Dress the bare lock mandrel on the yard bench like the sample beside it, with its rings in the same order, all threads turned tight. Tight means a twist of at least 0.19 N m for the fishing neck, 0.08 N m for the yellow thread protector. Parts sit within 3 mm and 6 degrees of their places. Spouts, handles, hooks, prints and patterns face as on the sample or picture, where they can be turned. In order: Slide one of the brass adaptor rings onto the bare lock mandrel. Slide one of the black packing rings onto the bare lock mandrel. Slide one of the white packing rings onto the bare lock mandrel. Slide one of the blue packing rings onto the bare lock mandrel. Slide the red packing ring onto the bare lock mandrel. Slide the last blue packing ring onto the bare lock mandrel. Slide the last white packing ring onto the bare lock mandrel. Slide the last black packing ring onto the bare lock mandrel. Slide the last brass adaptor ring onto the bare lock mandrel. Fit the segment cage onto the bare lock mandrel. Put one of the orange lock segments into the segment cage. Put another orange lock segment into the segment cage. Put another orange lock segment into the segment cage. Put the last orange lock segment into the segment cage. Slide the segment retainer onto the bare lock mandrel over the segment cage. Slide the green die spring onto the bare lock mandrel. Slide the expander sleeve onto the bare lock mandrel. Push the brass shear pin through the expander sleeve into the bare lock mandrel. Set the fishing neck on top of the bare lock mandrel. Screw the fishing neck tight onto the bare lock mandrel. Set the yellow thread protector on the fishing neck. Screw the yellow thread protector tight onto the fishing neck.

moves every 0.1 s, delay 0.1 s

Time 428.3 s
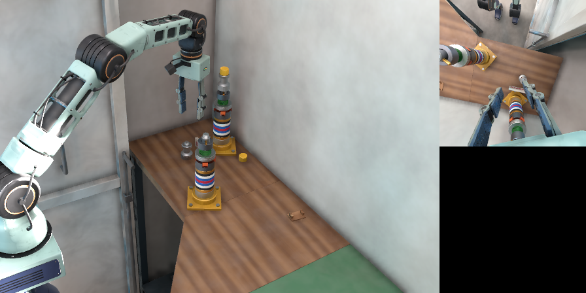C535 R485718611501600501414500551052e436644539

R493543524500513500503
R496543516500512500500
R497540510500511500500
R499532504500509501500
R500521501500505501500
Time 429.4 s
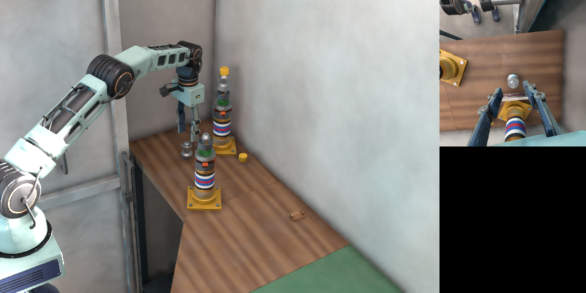C535 R482748626500600500434500575055e437661552

R497520500
R498525501
R499525500
R499527500
R500527500501500500495
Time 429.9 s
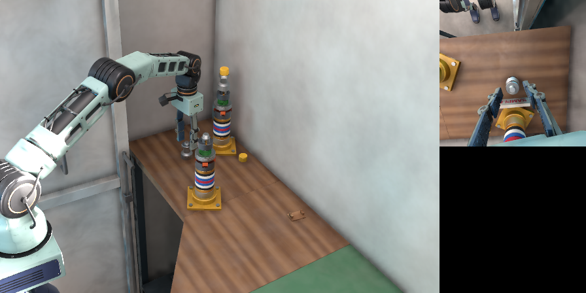C535 R481758626500600500434500575055e438664553

R500522500
R500517500500500500500
R500510500
hold
hold
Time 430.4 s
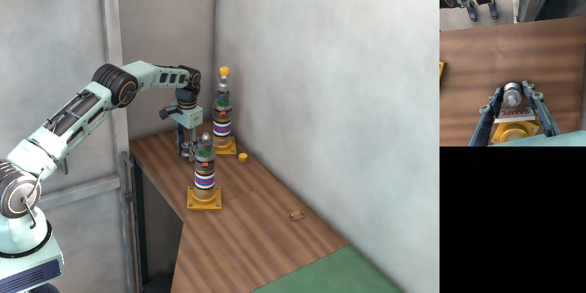C535 R481769626500600500434500575050e439669555

R500499500500500500476
hold
hold
hold
hold
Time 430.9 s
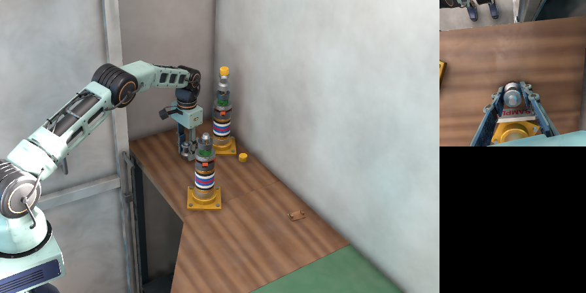C535 R481768626500600500434500575039e439669555

hold
hold
hold
R501491499500496500500
R503481497500491500500
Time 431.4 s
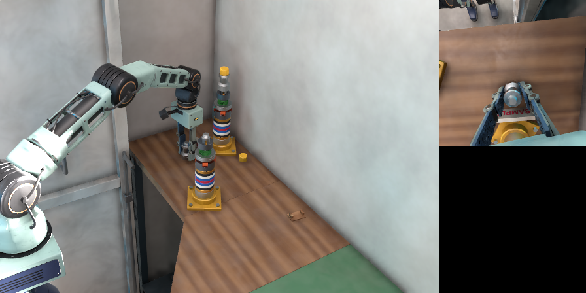C535 R481768626500600500434500575038e439669555

R506470493500484500500
R508466489500476500500
R510466486500471500500
R510470486500470501500
R510473486500470501500
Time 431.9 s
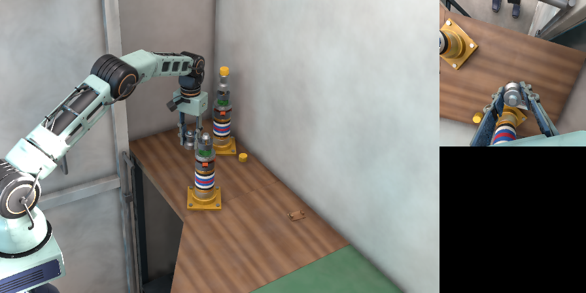C535 R485753620500600500409500542038e440660549

R510474486500470500500
R510474485500469500500
R510475486500469500500
R511477486500470500500
R510477485500470500500
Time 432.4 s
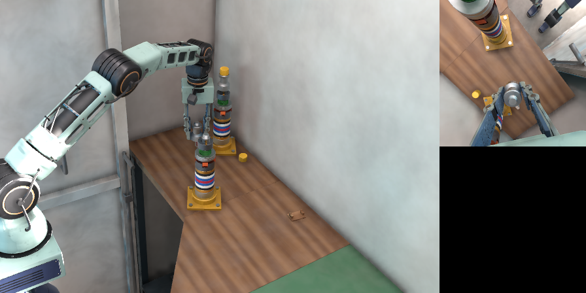C535 R491739612500600500401500485038e444652540

R510476485499469500500
R510476486499470500500
R510477486500470500500
R511477485500469500500
R511476485500469500500
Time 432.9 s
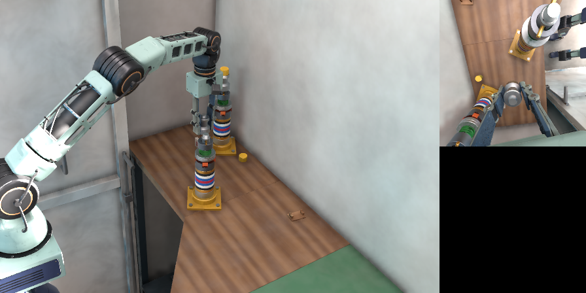C535 R496727604500600500426500433038e446647533

R510476486500470500500
R510477486500470500500e507497487
R510477485500469500500
R509478484500470501500
R508477483500470501500
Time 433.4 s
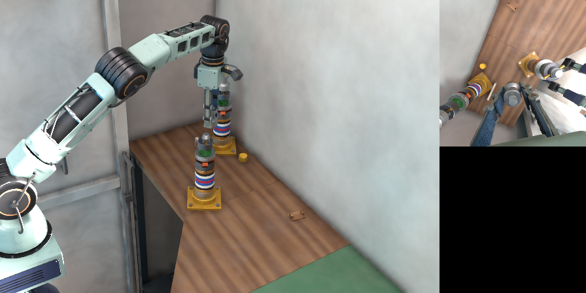C535 R501714595500600500476500403038e449645525

R508478482500469500500
R506479481500469500500
R502481478500470500500
R500483474500470500500
R494486469500472500500
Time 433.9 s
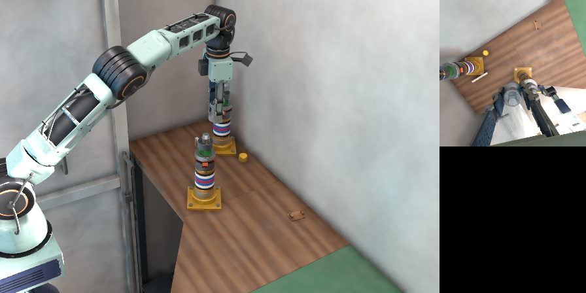C535 R504703584500600500533500406038e450640517

R489492467500476500500
R487497472499484500500
R488501481499492501500
R493502492
hold
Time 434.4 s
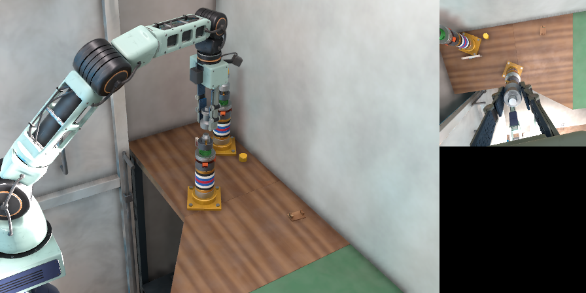C535 R498702570500600500561500421038e444630502

hold
hold
hold
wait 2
R499505499501500499500
R498512499502500499500
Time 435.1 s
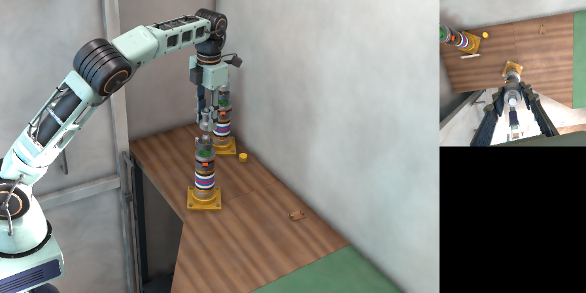C535 R498702571500600500561500421038e444629502

R498513499
R499510499
R500507500
R500505500
R499502500
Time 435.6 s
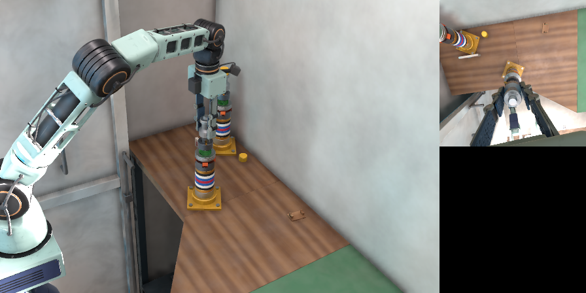C535 R498708570500600501561501421038e444629500

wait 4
R500499500
hold
hold
hold
R500500500500516500500
R499501500500533500500
R499501499500544500500
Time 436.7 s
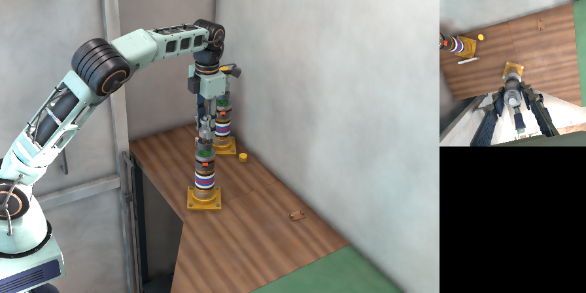C535 R498708570501600501553501415038e443629501

R499501499499550500500
R500500499499553500500
R500500499499553500500
R500500499499554500500
R500500499499554500500
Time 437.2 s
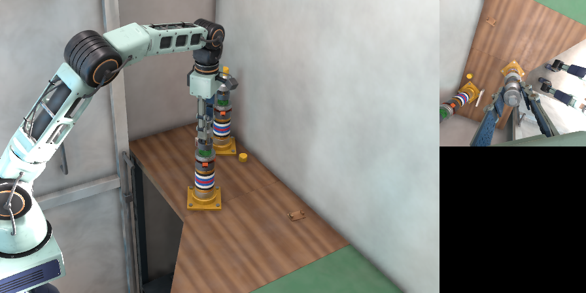C535 R498708570501600500454501411038e439626505

R499500498499553501500
R499500498499553501500
R499500498499554501500
R499500498499553501500
R499500498499554501500
